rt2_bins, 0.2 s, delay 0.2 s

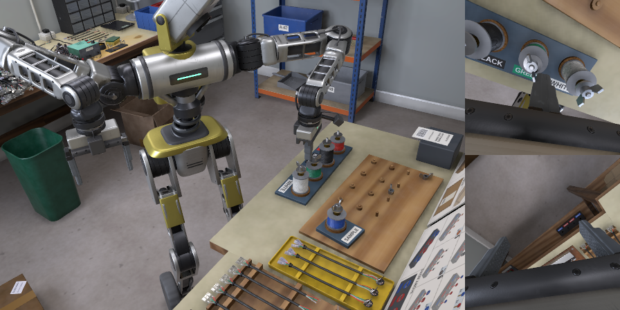R 352 -305 291, 0 0 -100, 0 100 0, 110. L 301 300 105, 0 0 -100, 65 -76 0, 0. Base. Camera 1229 -304 868, -77 29 -56, 39 92 -7

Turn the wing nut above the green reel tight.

0 128 128 128 128 128 128 0 124 137 131 128 128 129 255 128 128 128
